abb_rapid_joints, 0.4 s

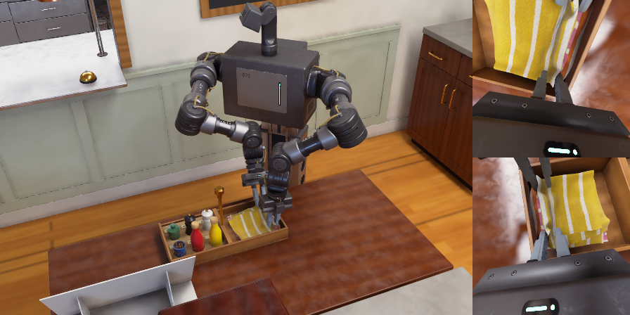R joints 87 -12 -114 110 -65 -49 -17, 424 115 56, 51 36 -78, 69 -71 12, 17. L joints 100 27 -123 108 -55 -4 32, 507 195 56, 8 -8 -99, -69 71 -12, 17. Torso joints 766. Base. Camera 1732 684 1272, -73 -37 -57, -42 90 -4
T_ROB_R: MoveAbsJ [87.3,-12.3,-113.6,110.5,-65.2,-49.0,-17.3], vmax, fine, tool0;
T_ROB_R: g_MoveTo 16.6;
T_ROB_L: MoveAbsJ [99.9,27.4,-122.9,108.0,-54.7,-3.6,32.2], vmax, fine, tool0;
T_ROB_L: g_MoveTo 16.9;
Set_torso [765.8];
Set_base [0.0,0.0,0.0];

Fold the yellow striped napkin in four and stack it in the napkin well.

T_ROB_R: MoveAbsJ [87.7,-11.2,-112.4,111.1,-64.1,-47.8,-18.1], vmax, fine, tool0;
T_ROB_L: MoveAbsJ [100.8,26.7,-122.8,107.6,-56.3,-1.3,32.7], vmax, fine, tool0;
